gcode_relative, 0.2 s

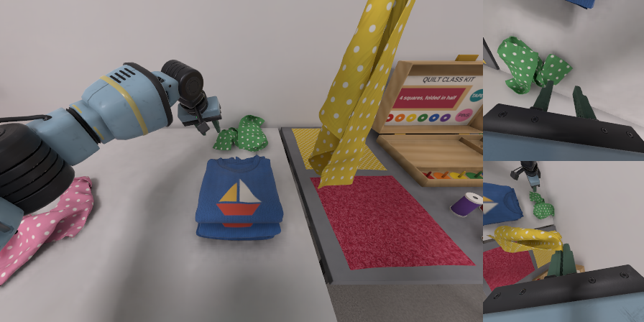R 541 -203 1269, 73 17 -66, 67 1 74, 2. L 770 101 866, 46 -15 -88, -4 98 -19, 39. Base. Head 0 40. Camera 241 0 1175, 77 0 -64, 0 -100 0

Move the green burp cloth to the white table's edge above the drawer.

T1 G91 G1 X0.0 Y0.0 Z0.0 A0.0 B0.0 C0.0 S0.0
T2 G91 G1 X2.4 Y-3.7 Z-5.9 A2.8 B-1.2 C-5.0 S38.7
